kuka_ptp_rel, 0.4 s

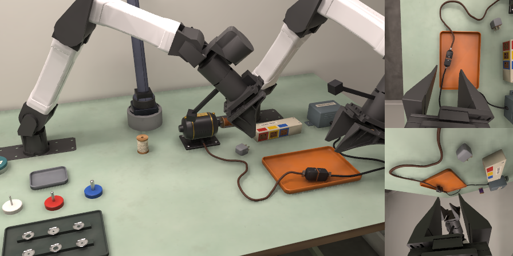R joints 66 30 80 24 88 -1, 279 202 901, 26 67 -70, -93 37 1, 42. L joints -27 29 81 83 67 50, 389 357 902, -2 -44 -90, -98 18 -6, 50. Camera 1068 -183 1403, -83 25 -50, 29 96 0

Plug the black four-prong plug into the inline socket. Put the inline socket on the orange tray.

R: PTP_REL {A1 0.02, A2 -0.27, A3 0.44, A4 -0.14, A5 0.01, A6 0.00}
L: PTP_REL {A1 0.50, A2 0.70, A3 -0.39, A4 -0.06, A5 0.87, A6 1.25}
